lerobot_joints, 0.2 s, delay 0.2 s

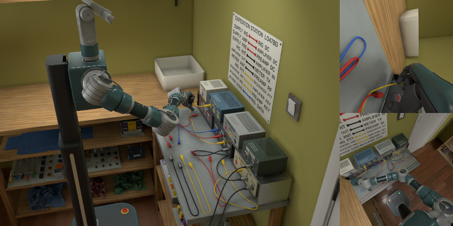R joints 54 3 -80 75 19 -39 -13, 592 233 52, 68 -2 -74, 8 100 4, 11, tips 18 29 106, 17 66 108, 6 44 71, -10 40 64, -21 39 59. Torso joints 728. Base. Camera 72 -1411 1031, 19 84 -51, 97 -23 -1
{"j1.pos": 53.5, "j2.pos": 2.8, "j3.pos": -79.9, "j4.pos": 75.0, "j5.pos": 19.2, "j6.pos": -39.1, "j7.pos": -13.0, "grip.pos": 11, "thumb_x.pos": 17.7, "thumb_y.pos": 29.0, "thumb_z.pos": 106.4, "index_x.pos": 17.4, "index_y.pos": 65.7, "index_z.pos": 107.6, "middle_x.pos": 6.2, "middle_y.pos": 43.5, "middle_z.pos": 71.3, "ring_x.pos": -9.8, "ring_y.pos": 40.3, "ring_z.pos": 64.2, "little_x.pos": -21.1, "little_y.pos": 39.1, "little_z.pos": 59.4, "t1.pos": 727.9, "forward.pos": 0.0, "left.pos": 0.0, "turn_left.pos": 0.0}

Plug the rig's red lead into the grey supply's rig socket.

{"j1.pos": 54.5, "j2.pos": 3.4, "j3.pos": -81.0, "j4.pos": 74.8, "j5.pos": 22.1, "j6.pos": -37.9, "j7.pos": -14.8, "grip.pos": 11, "thumb_x.pos": 17.7, "thumb_y.pos": 28.7, "thumb_z.pos": 106.5, "index_x.pos": 17.3, "index_y.pos": 65.7, "index_z.pos": 107.5, "middle_x.pos": 6.2, "middle_y.pos": 43.5, "middle_z.pos": 74.5, "ring_x.pos": -9.8, "ring_y.pos": 40.3, "ring_z.pos": 66.2, "little_x.pos": -20.8, "little_y.pos": 39.1, "little_z.pos": 59.5, "t1.pos": 727.9, "forward.pos": -0.1, "left.pos": 0.0, "turn_left.pos": 0.0}
